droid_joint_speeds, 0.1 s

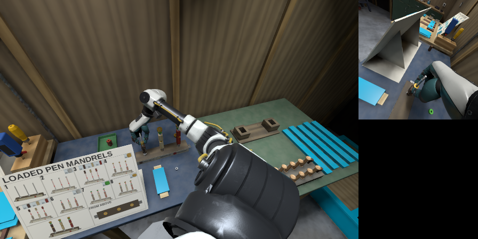R joints 17 43 86 79 -89 -43, 431 -371 942, -20 17 -97, 64 77 0, 4, tips 15 32 124, 16 58 126, 6 44 67, -10 41 59, -21 41 54. Torso joints 447. Base. Head -58 45. Camera 35 -74 1552, 38 -60 -71, -85 -53 0

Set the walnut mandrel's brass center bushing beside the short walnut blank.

[0.04, 0.13, 0.17, 0.13, -0.06, 0.19, 1.00, 0.000, 0.000, 0.000, 0.000, 0.000, 0.000, 0.000, 0.000, 0.000, 0.000, 0.000, 0.000, 0.000, 0.000, 0.000, 0.000, 0.000, 0.000, 0.00, 0.00, 0.00]
